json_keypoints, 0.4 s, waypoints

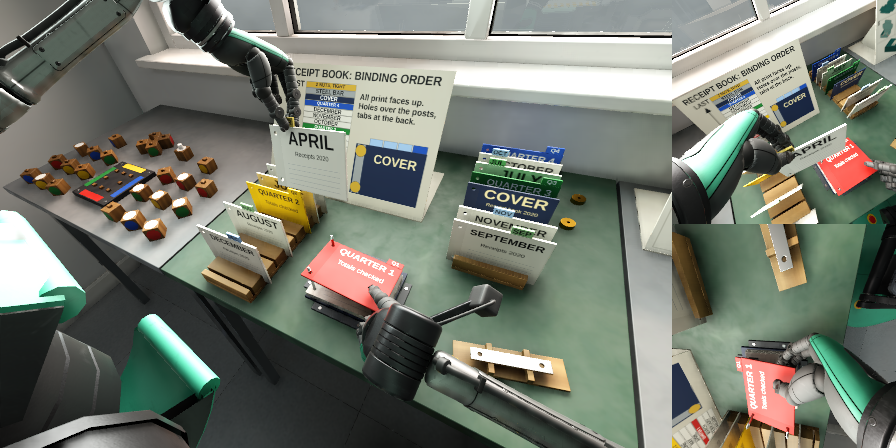R 375 208 802, 56 76 -33, -8 -35 -93, 13, tips 15 32 124, 24 62 125, 6 58 124, -10 42 57, -22 40 52. L 451 412 1030, -17 -36 -92, -98 -4 20, 0, tips 14 -40 124, 22 -53 126, 5 -53 125, -10 -42 56, -22 -42 51. Base. Head 38 36. Camera 151 55 1241, 52 50 -69, 60 -79 -12
{"right": {"points": [307.5, 116.9, 842.5, 375.9, 213.7, 817.6, 373.4, 202.2, 787.2], "thumb": [15.4, 32.4, 123.8], "index": [24.5, 62.1, 125.1], "middle": [5.9, 57.7, 124.3], "ring": [-9.8, 41.9, 57.2], "little": [-21.7, 39.8, 52.4]}, "left": {"points": [472.2, 455.4, 1140.4, 441.5, 412.1, 1032.3, 461.0, 412.8, 1028.3], "thumb": [13.9, -39.9, 124.4], "index": [22.2, -53.4, 125.9], "middle": [5.1, -53.0, 125.3], "ring": [-9.9, -42.1, 56.1], "little": [-21.8, -41.6, 51.5]}, "base": [0.0, 0.0, 0.000], "head": [0.663, 0.623]}

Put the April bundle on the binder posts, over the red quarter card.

{"right": {"points": [320.1, 90.1, 838.5, 388.7, 187.2, 814.8, 386.2, 175.1, 782.7], "thumb": [14.8, 32.5, 123.8], "index": [23.8, 61.4, 125.2], "middle": [5.9, 62.4, 125.4], "ring": [-9.8, 38.8, 62.8], "little": [-20.9, 38.9, 58.2]}, "left": {"points": [526.2, 368.6, 1136.6, 476.3, 319.3, 1038.7, 495.0, 318.0, 1031.9], "thumb": [17.7, -63.9, 113.8], "index": [20.3, -40.0, 120.3], "middle": [5.3, -42.4, 119.8], "ring": [-10.0, -41.9, 56.2], "little": [-21.2, -41.1, 51.8]}, "base": [-0.1, -0.1, 0.000]}
